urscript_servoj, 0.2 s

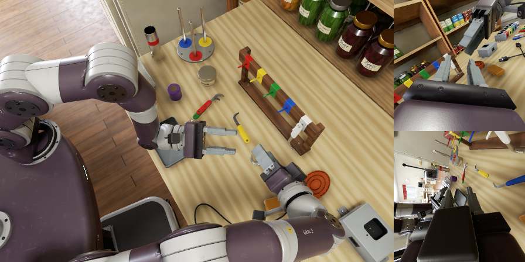R joints 9 69 -7 72 -112 -79 105, 584 -66 197, 2 92 -40, 51 -35 -78, 35. L joints -15 49 28 109 -15 -100 142, 528 -1 192, 86 -51 5, -39 -71 -59, 40. Torso joints 779. Camera 398 -247 831, 8 44 -89, 92 -38 -10
servoj([0.1556, 1.2081, -0.1230, 1.2581, -1.9621, -1.3772, 1.8322]) # right
rq_move(159) # right
servoj([-0.2691, 0.8619, 0.4952, 1.9089, -0.2702, -1.7400, 2.4810]) # left
rq_move(147) # left
set_torso([0.779])

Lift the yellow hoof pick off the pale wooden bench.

servoj([0.0509, 1.2247, -0.1494, 1.1721, -2.0739, -1.3017, 1.7123]) # right
servoj([-0.1091, 0.8017, 0.5469, 1.9687, -0.6608, -1.7665, 2.2032]) # left
